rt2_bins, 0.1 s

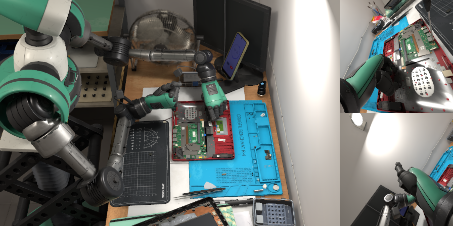R 442 100 216, 60 72 35, 73 -67 13, 0, tips 54 100 77, 23 46 56, 5 44 53, -12 42 46, -29 40 44. L 547 111 10, 1 -1 -100, -26 96 -2, 1, tips 18 -35 107, 18 -59 108, 6 -43 74, -10 -40 66, -22 -39 60. Base. Camera 439 -1183 1246, -2 73 -68, 100 -3 -6

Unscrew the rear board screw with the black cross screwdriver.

0 125 129 128 129 128 143 255 128 128 128 128 128 128 128 128 128 128 128 128 128 128 128 128 128 128 128 128 128 252 128 128 128 128 128 128 128 128 128 128 128 128 128 128 128 128 128 128
